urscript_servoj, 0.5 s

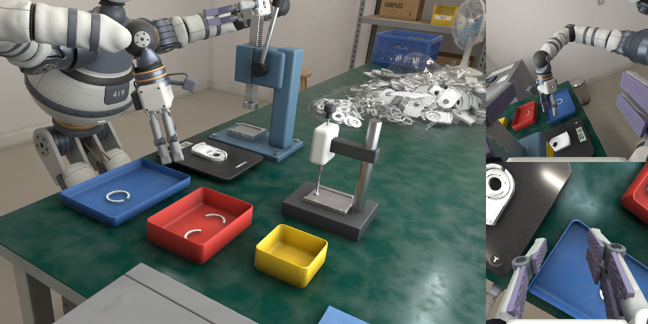R joints -30 129 -118 110 102 68 21, 471 -205 77, 25 13 -96, 55 -83 3, 52. L joints 143 64 80 102 4 -64 87, 368 103 331, -19 -98 -8, -92 20 -32, 120. Torso joints 348. Camera 1017 -837 424, -46 79 -41, 84 53 7
servoj([-0.5151, 2.2562, -2.0678, 1.9138, 1.7776, 1.1783, 0.3583]) # right
rq_move(144) # right
servoj([2.5041, 1.1218, 1.4037, 1.7854, 0.0648, -1.1180, 1.5105]) # left
rq_move(0) # left
set_torso([0.348])

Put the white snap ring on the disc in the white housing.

servoj([-0.4466, 2.0937, -2.1642, 1.8889, 1.7446, 1.3043, 0.4037]) # right
rq_move(138) # right
servoj([2.5075, 1.1210, 1.4048, 1.7845, 0.0641, -1.1181, 1.5136]) # left
